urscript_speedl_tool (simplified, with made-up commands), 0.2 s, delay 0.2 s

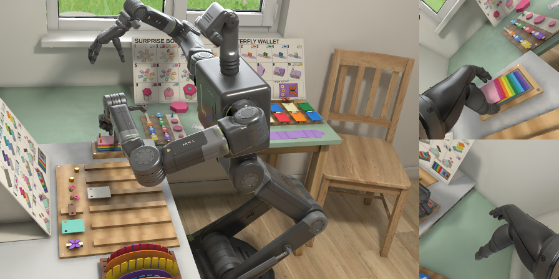R -309 806 1929, 0 100 0, -94 0 -33, 96, tips 15 -12 123, 21 106 124, 4 106 125, -13 107 122, -28 104 102. L -246 1011 1697, -1 100 1, 26 1 -96, 67, tips 15 -6 124, 24 -88 126, 7 -88 125, -10 -39 63, -22 -39 56. Base. Camera 1060, 5 50 86, 99 -10 0

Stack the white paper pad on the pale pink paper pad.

right: speedl(in_tool([0.000, 0.000, 0.000, 0.00, 0.00, 0.00]), a=5)
right: rq_move(0)
right: set_thumb([0.000, 0.000, 0.000])
right: set_index([0.000, 0.000, 0.000])
right: set_middle([0.000, 0.000, 0.000])
right: set_ring([0.000, 0.000, 0.000])
right: set_little([0.000, 0.000, 0.000])
left: speedl(in_tool([-0.005, -0.004, -0.047, 0.00, 0.00, 0.00]), a=5)
left: rq_move(77)
left: set_thumb([0.000, 0.000, 0.000])
left: set_index([0.000, 0.000, 0.000])
left: set_middle([0.000, 0.000, 0.000])
left: set_ring([0.000, 0.000, 0.000])
left: set_little([-0.002, 0.000, 0.006])
set_base([0.000, 0.000, 0.00])
